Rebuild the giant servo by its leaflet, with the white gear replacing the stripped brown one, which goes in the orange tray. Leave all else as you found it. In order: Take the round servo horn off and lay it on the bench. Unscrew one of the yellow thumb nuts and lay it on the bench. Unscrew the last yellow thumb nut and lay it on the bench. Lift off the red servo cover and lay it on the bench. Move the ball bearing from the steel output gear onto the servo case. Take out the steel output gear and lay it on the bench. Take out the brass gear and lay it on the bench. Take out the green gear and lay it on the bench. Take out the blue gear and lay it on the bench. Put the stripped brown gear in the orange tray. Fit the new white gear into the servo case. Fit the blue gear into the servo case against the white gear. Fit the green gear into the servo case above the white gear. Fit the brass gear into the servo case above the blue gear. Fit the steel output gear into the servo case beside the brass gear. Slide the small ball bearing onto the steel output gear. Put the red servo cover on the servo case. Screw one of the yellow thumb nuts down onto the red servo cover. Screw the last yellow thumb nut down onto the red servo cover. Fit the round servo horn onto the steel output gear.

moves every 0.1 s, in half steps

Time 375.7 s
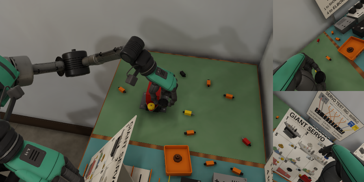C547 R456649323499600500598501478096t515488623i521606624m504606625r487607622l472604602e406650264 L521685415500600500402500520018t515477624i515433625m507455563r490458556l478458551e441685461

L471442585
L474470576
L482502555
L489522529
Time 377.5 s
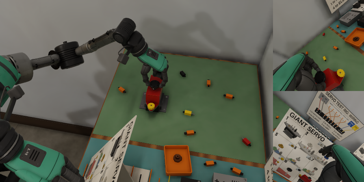C547 R456649323499600500598500478096t515488623i521606624m504606625r487607622l472604602e406649264 L515683430500600500402500520018t515477624i516433625m507455563r490458556l478458551e434684471

L500512500
L500516500
L500514500
hold
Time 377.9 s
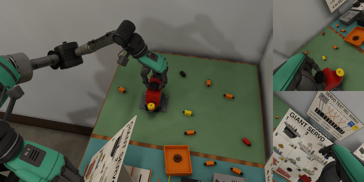C547 R456649323500600500598500478096t515488623i521606624m504606625r487607622l472604602e406649264 L515685430500600500402500520018t515477624i516433625m507455563r490458556l478458551e433685472

L502510501
L502510501
hold
L502500501
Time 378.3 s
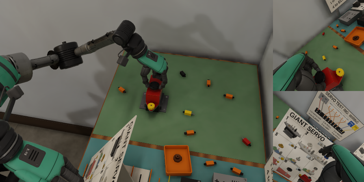C547 R456649322500600500598500478096t515488623i521606624m504606625r487607622l472604602e406650264 L515685430500600500402500520018t515477624i516433625m507455563r490458556l478458551e433685472

hold
hold
L500502500
L500500500
hold
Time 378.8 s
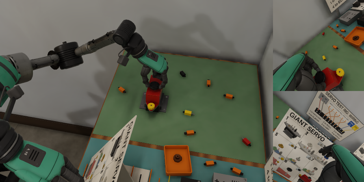C547 R456649323500600500598500478096t515488623i521606624m504606625r487607622l472604602e406650264 L515684431500600500402500520018t515477624i516433625m507455563r490458556l478458551e433685472

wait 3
Lt501490498i501509498
Lt500499500i500501500
Lt500501500i500499500
Lt500501500i500499500
Lt500502500i500498500
Lt500502500i500497500
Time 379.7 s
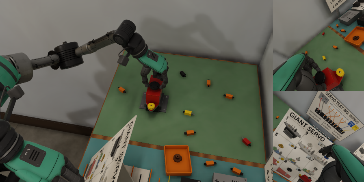C547 R456649323499600500598500478096t515488623i521606624m504606625r487607622l472604602e406649264 L515684431500600500402500520022t515480624i515430625m507455563r490458556l478458551e433685472

Lt500504500i500495500m500501504r500500503l500502503
Lt500502500i500495500m500502507r500501504l500501503
Lt501500500m500501509r500503504l501502506
Lr500501505l501500504
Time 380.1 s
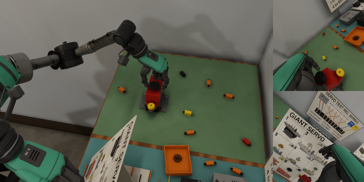C547 R456649323499600500598500478096t515488623i521606624m504606625r487607622l472604602e406649264 L515684431500600500402500520026t515483624i515425625m507457569r490459560l478460554e433685472

L500496500t500504500i500495500m500499504r500500504l500500503
L500490500t500510500i500490500r500499503l500500502
L497474501t500515500i500485500m500500502r500500502
L492452505t500517500i500483500r500500502
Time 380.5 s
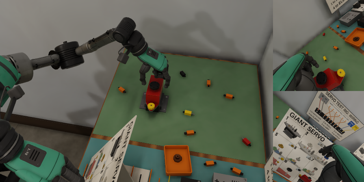C547 R456649323499600500598501478096t515488623i521606624m504606625r487607622l472604602e406649264 L515681431500600500402500520045t515494625i515412626m507457574r490460565l478460558e434684471

L485432512t500517499i500483499l500500501
L475420522t500515498i500486498
L468418529
L463422533l501501501e494456517
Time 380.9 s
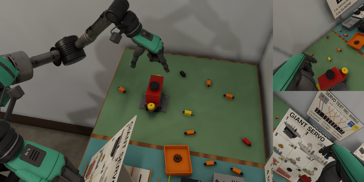C547 R456649323499600500598500478096t515488623i521606624m504606625r487607622l472604602e406649264 L509665435500600500402500520070t515511623i515395624m507457574r490459566l478460559e436678471

L464440532t500502500e488458523
L469462528e481470526
L480484518e483484520
L492492509
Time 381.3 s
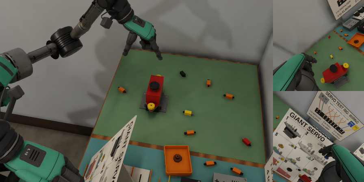C547 R456649323499600500598500478096t515488623i521606624m504606625r487607622l472604602e406650264 L504658440500600500402500520072t515513623i515394624m507457574r490460566l479461560e433672476

hold
hold
hold
hold
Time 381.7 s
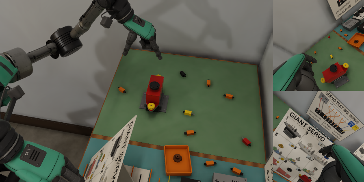C547 R456649323499600500598501478096t515488623i521606624m504606625r487607622l472604602e406650264 L504658440500600500402500520072t515512623i515394624m507457574r490459566l479461560e433671476

hold
hold
hold
hold
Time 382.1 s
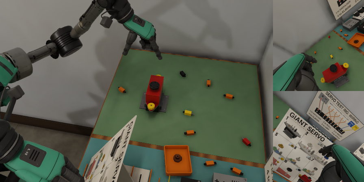C547 R456649323499600500598500478096t515488623i521606624m504606625r487607622l472604602e406649264 L504658440500600500402500520072t515512623i515394624m507457574r490459566l479461560e433671476

done
